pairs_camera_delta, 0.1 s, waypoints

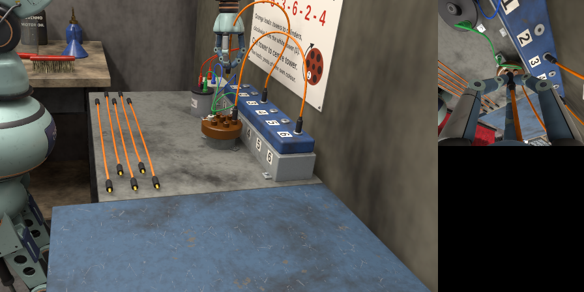R 29 -252 1323, 0 96 30, 73 20 -66, 11, tips 0 -13 147, 11 7 146, -12 7 147. Base. Camera 552, 8 -90 -42

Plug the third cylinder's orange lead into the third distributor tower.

position x=+2 y=+4 z=-7 grip=-11 thumb thumb_x=+0 thumb_y=+10 thumb_z=-5 index index_x=-12 index_y=-6 index_z=-7 middle middle_x=+13 middle_y=-8 middle_z=-7 | base forward=+0 left=+0 turn_left=+0.0
